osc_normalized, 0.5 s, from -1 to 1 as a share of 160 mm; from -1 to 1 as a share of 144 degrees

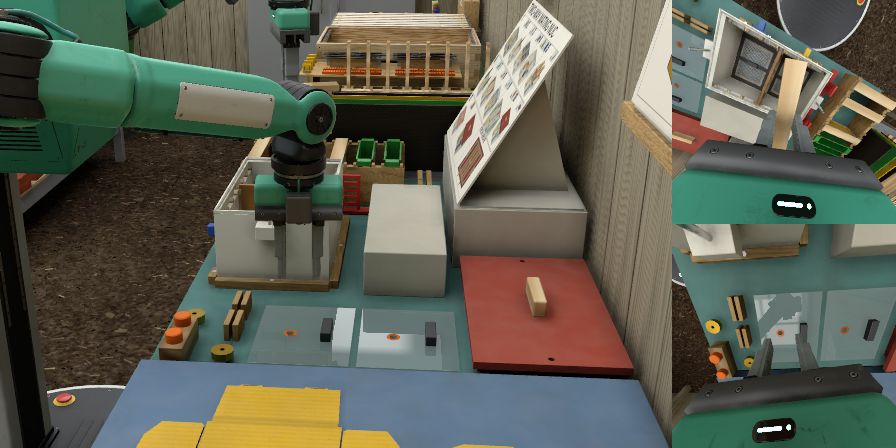R 517 -357 874, -2 1 -100, 99 12 -1, 34. L 470 -45 1049, 0 1 -100, -27 96 1, 24. Base. Camera 649 -1403 1344, -7 93 -36, 100 8 0

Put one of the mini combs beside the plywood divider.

[0.200, -0.126, -0.129, 0.000, 0.001, -0.040, 0.39, -0.017, -0.420, -0.348, 0.001, -0.001, -0.098, 0.68, 0.000, 0.000, 0.000]
